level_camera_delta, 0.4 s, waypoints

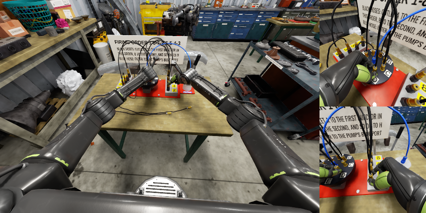R 66 456 605, -58 78 22, 40 4 92, 0, tips 15 36 124, 16 58 126, 7 45 63, -10 43 56, -22 42 51. L -68 456 653, 35 79 50, 83 -2 -55, 0, tips 16 -37 124, 16 -59 126, 7 -45 63, -10 -43 56, -22 -42 51. Base. Head 3 49. Camera 571, 0 76 65, 100 0 0

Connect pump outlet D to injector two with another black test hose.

R500504499500500500499t504533483i507466481m500500500r500500500l500500500 L500503500499500500500t503466483i507535481m500500500r500500500l501501501 B500500500 E499500
